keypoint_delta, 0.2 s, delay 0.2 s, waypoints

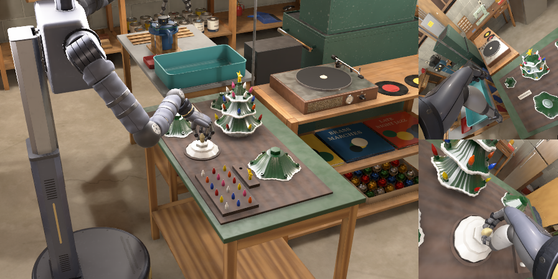R -36 1161 1943, 0 100 1, 100 0 9, 15, tips 14 31 124, 24 60 125, 6 61 125, -10 43 56, -22 41 51. L -147 729 2263, 0 100 0, -94 0 -35, 96, tips 15 12 123, 21 -106 124, 4 -106 125, -13 -107 122, -28 -104 102. Base. Camera 2037, 0 52 86, 100 1 0

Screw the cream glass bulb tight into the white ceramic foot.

R499500502518500509484500483t502511497i499495498m499496498r500499500l501499501 L501500500 B500500500
